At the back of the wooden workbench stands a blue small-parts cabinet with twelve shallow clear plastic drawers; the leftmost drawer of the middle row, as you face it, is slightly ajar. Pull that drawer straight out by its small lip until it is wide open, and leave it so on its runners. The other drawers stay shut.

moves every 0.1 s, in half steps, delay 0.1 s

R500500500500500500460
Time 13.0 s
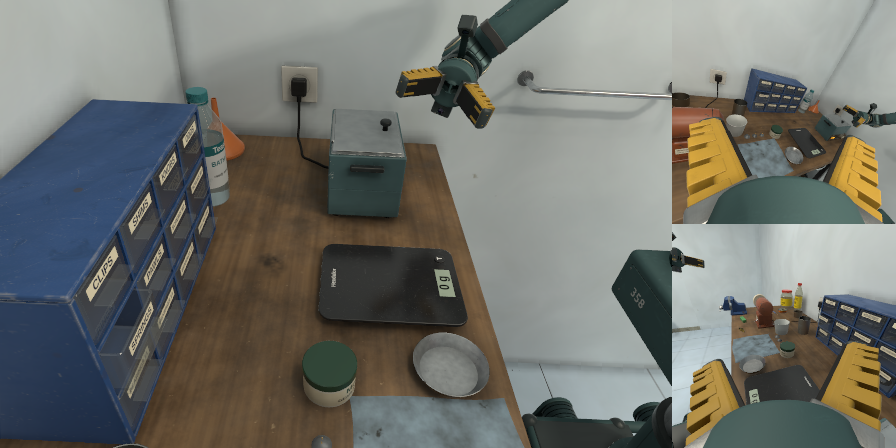C537 R540565415462507408409480536087e620506443 L584540265416507553551479583087e671487289

R492502497504500501460
R482504495512502503460
R465508488520502506500
R451512479529504507500
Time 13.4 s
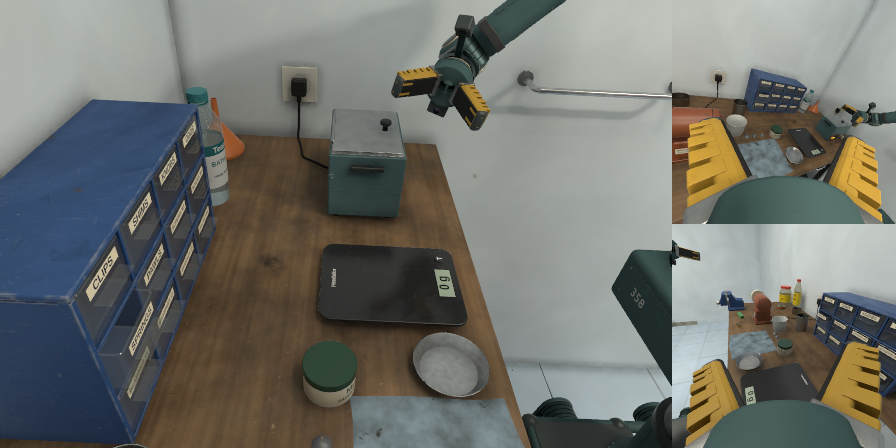C537 R537566414461514409410475535076e619506442 L584540265416507553551479583087e671487289

R444514469535504509460
R441516463537506510479
R444516458535504512500
R447518450535504512500
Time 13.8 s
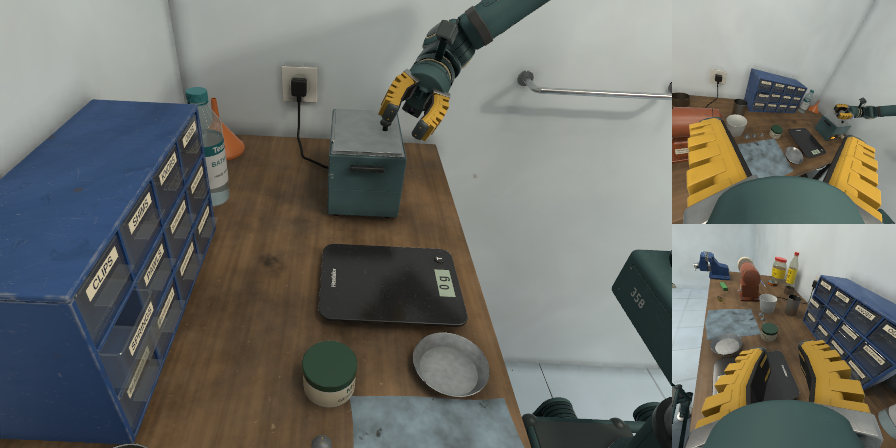C537 R523570405456535417414458528032e615505438 L584540265416507553551479583087e671487289

R449518444537504513500
R452520439534504513500
R454520435533504515500
R458522430535504516500
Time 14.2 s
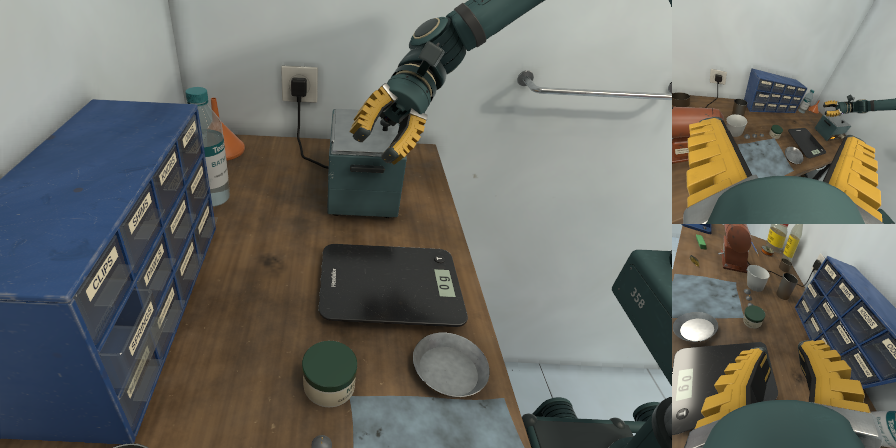C537 R514574393451548427418446519032e610505432 L584540265416507553551479583087e672487289

R460520427534504518500
R462522424531506518500
R461522421530506520500
R464524418530506523500
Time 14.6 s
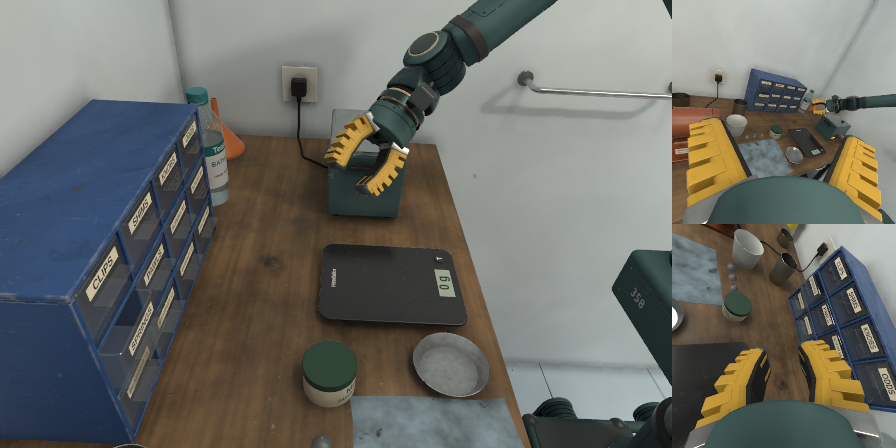C537 R504579375440556443429430506032e603506425 L584540265416507553551479583087e672487289

R469520428524504521500
R478518447516504516500
R484514460511504512500
R484510463511504512500
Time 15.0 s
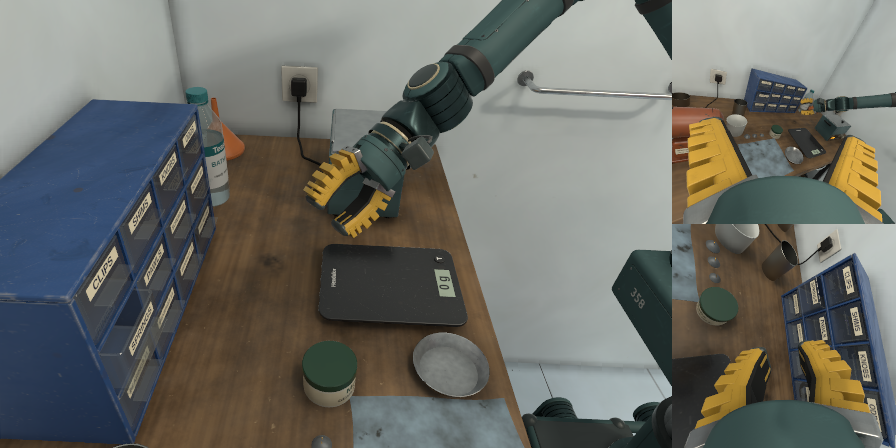C537 R500582364432556452437422498032e596514428 L584540265416507553551479583087e671487289

R479510459512504515500
R471516439513508521500
R461520421515512527500
R455524412513516531500
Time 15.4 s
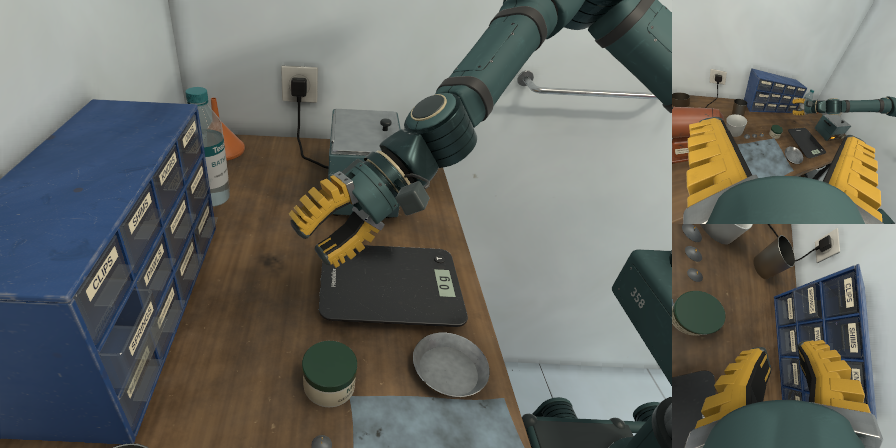C537 R494585352423550461448415494032e584531431 L584540265416507553551479583087e672487289

R454526414512518529500
R455526424509522530500
R451524433507524529500
R448524445504526527500
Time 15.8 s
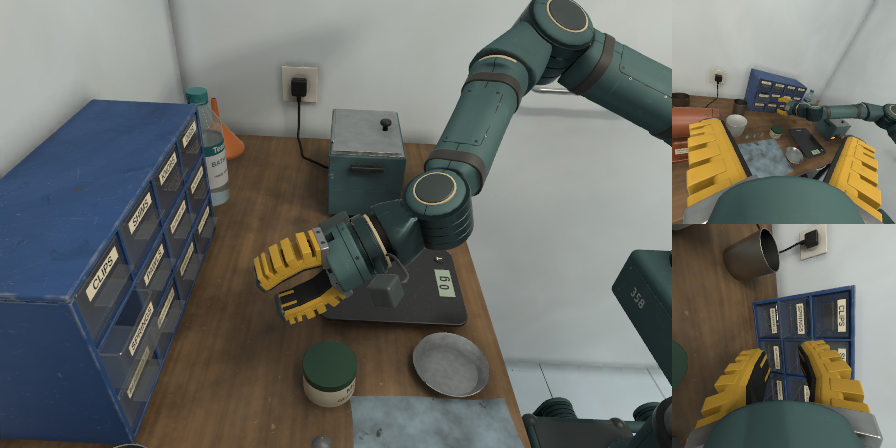C537 R484590336409535476466406494032e571546415 L584540265416507553551479583087e672487289

R449524458502528526500
R453520473500528522500
R459514482499526519500
R470510492500520514500
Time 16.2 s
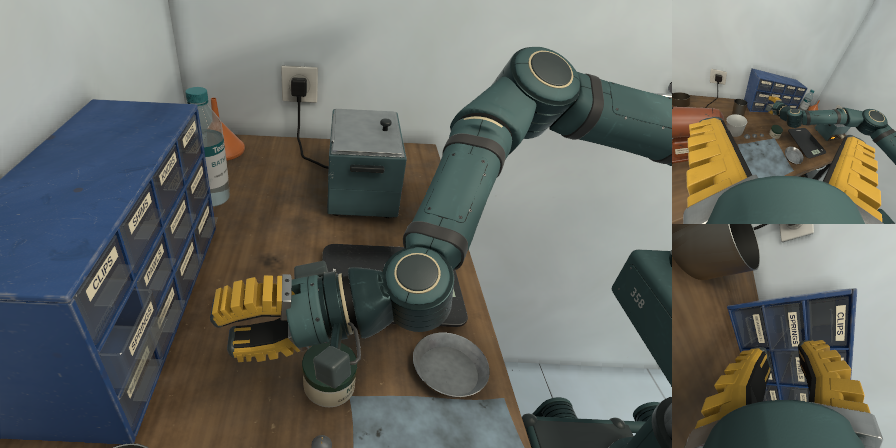C537 R474594330402519496481402499032e566558399 L584540265416507553551479583087e672487289

R483506496502512508500
R491502499501506503500
hold
hold
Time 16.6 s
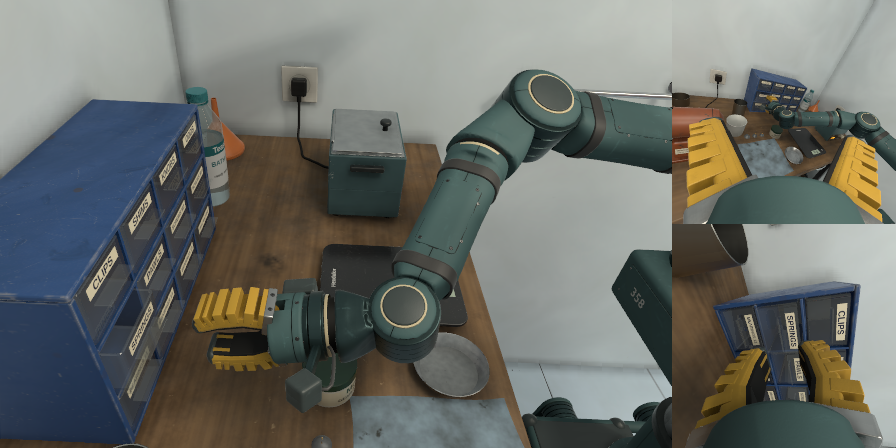C537 R471595329401516502484401500032e566560394 L584540265416507553551479583087e671487289

hold
R486506503499500504500
R472512503500500507500
R460516502501500510500
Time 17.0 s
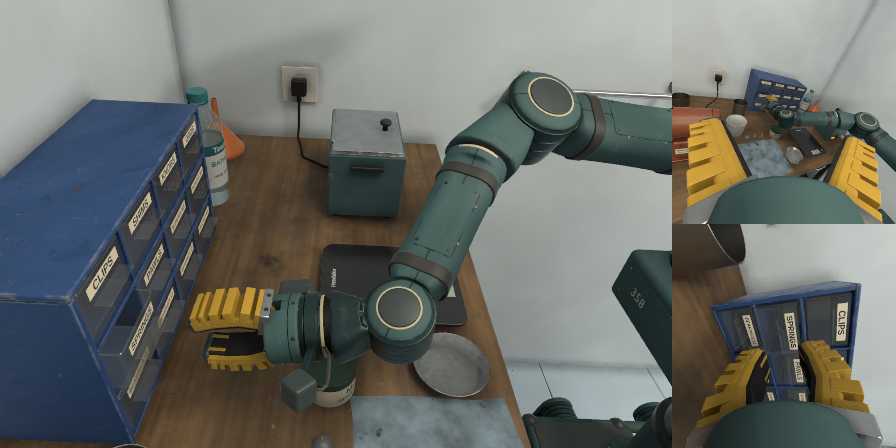C537 R468596330401513502487401500032e565562393 L584540265416507553551479583087e671487289

R456512501501500513500
R456510501499500512500
R460508502499500509500
R470504502
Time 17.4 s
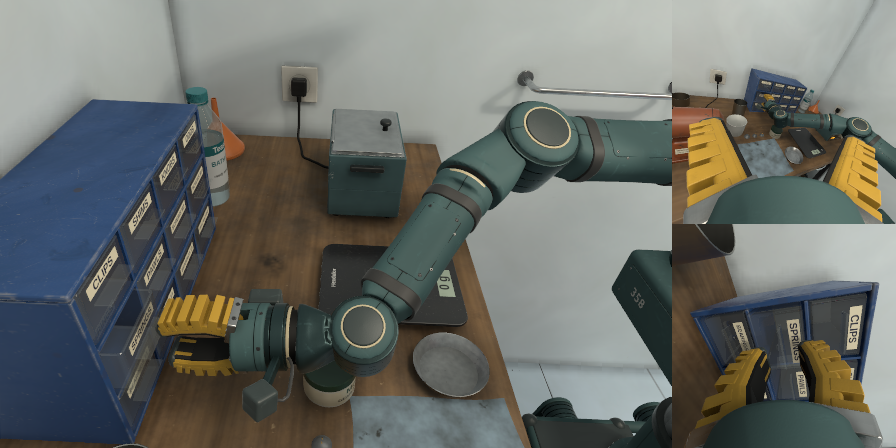C537 R458599330400505502495400500032e565570386 L584540265416507553551479583087e672487289

R481500499
hold
R497500501
hold
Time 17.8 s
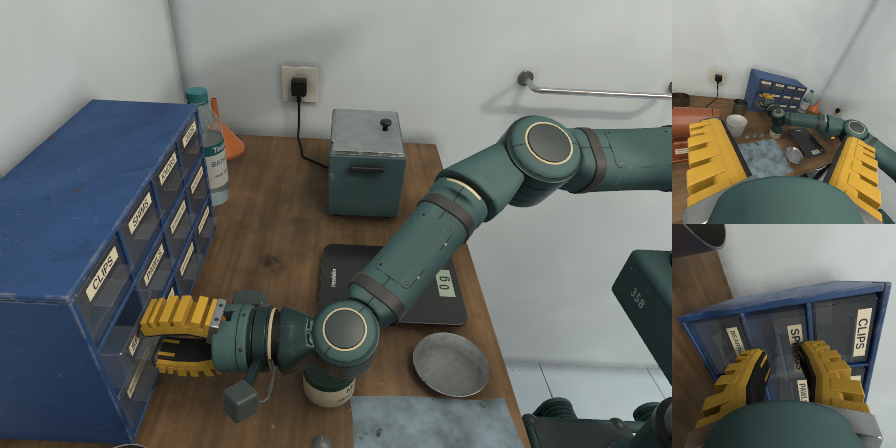C537 R457599330400505502495400501032e565571384 L584540265416507553551479583087e671487289

hold
R500500500502500501468
hold
hold
hold
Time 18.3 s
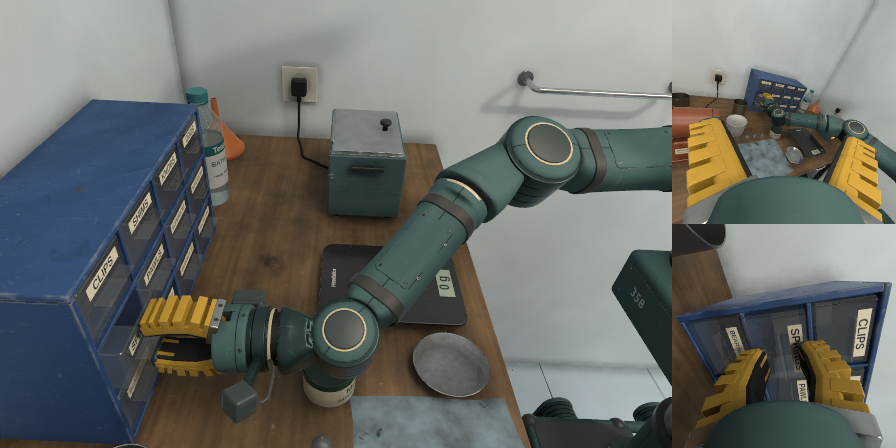C537 R456599330400505502495400500032e565571384 L584540265416507553551479583087e671487289

hold
hold
hold
hold
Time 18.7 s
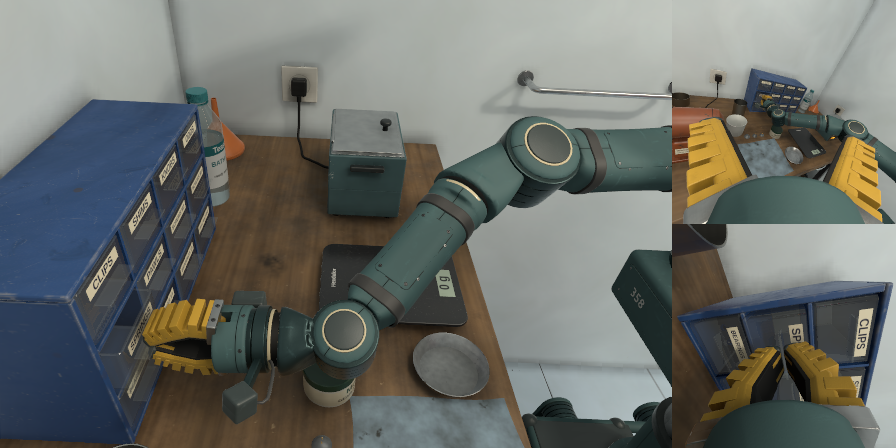C537 R456599330400505502495400500001e565572384 L584540265416507553551479583087e671487289

R503498499
R512498501
R524498500
R539498500
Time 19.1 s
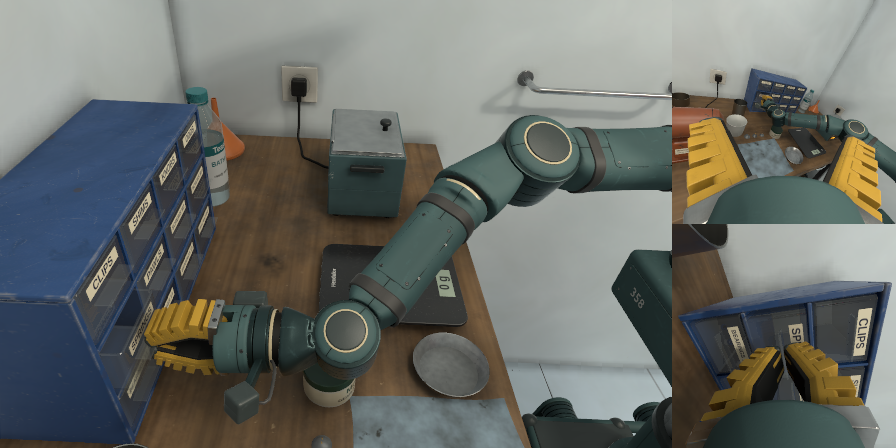C537 R458599330400505502495400500001e565570386 L584540265416507553551479583087e671487289

R549498499
R553498500
R556498499
R556498499
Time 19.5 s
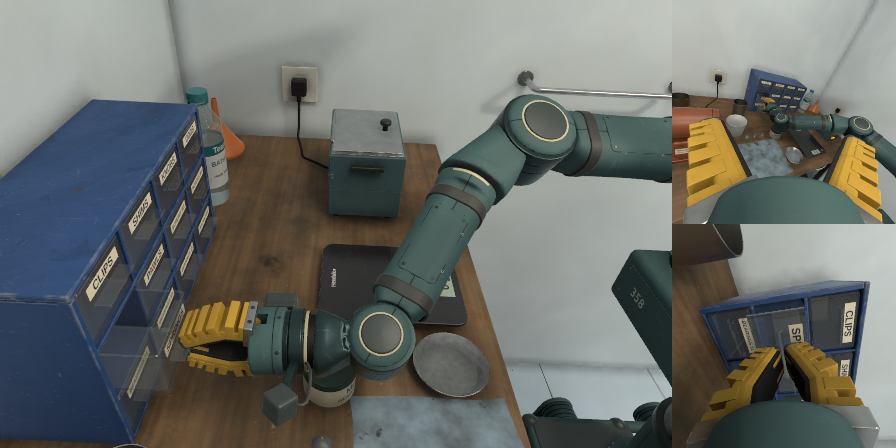C537 R469599330400505502495400500001e565565392 L584540265416507553551479583087e671487289

R552498499e502484526
R546498500e502490526
R539498500
R529498500
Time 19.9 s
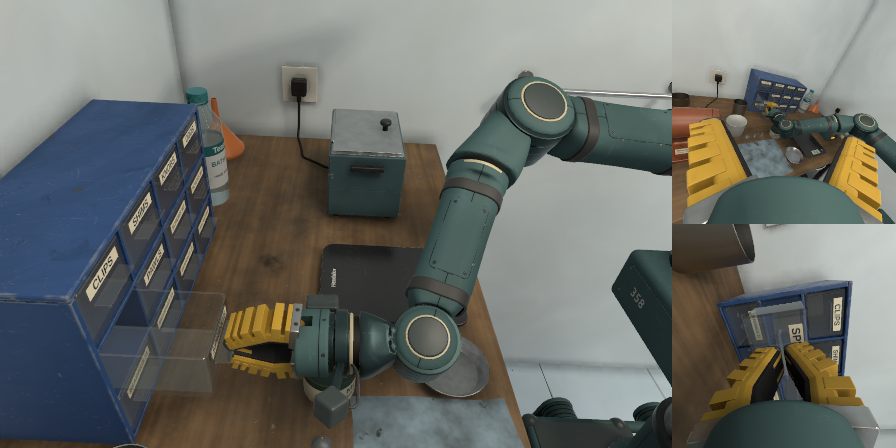C537 R479599330400505502495400500001e565562397 L584540265416507553551479583087e671487289

R519498501
hold
hold
hold
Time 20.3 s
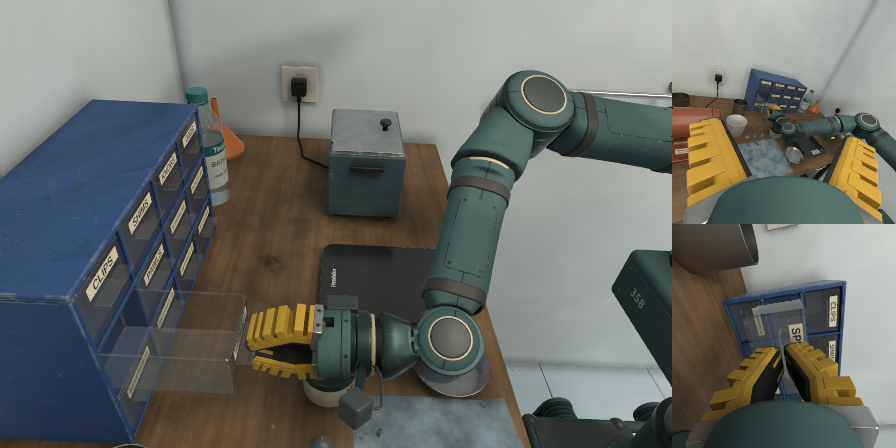C537 R483599330400505502495400500001e565562398 L584540265416507553551479583087e671487289

R500498500500498500535
hold
hold
hold
hold
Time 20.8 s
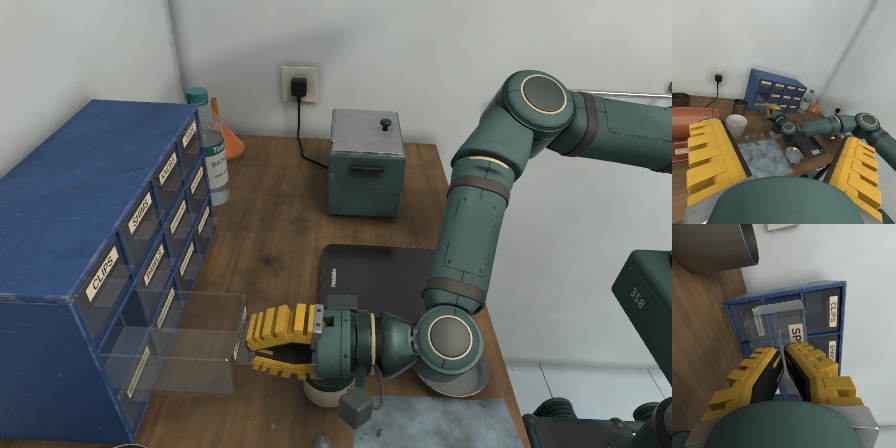C537 R483598330400505502495400500023e565561398 L584540265416507553551479583087e671487289

hold
hold
hold
R510502499499500497500
